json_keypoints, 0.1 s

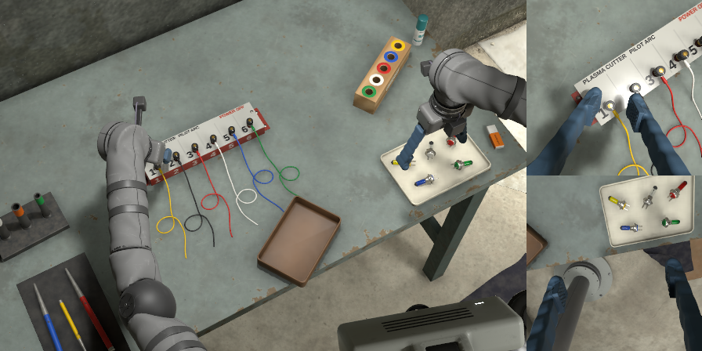R 470 -369 234, 0 0 -100, 0 -100 0, 124. L 797 120 95, 34 -30 -89, -66 -75 0, 33. Camera -113 305 1624, 43 -21 -88, -45 -89 0
{"right": {"points": [469.6, -369.4, 353.8, 469.7, -297.4, 233.8, 469.7, -441.4, 233.8]}, "left": {"points": [755.9, 155.4, 202.3, 779.1, 99.8, 95.2, 814.1, 139.6, 95.3]}}

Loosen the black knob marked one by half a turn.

{"left": {"points": [759.2, 155.1, 186.8, 782.3, 99.5, 79.7, 817.4, 139.3, 79.7]}}
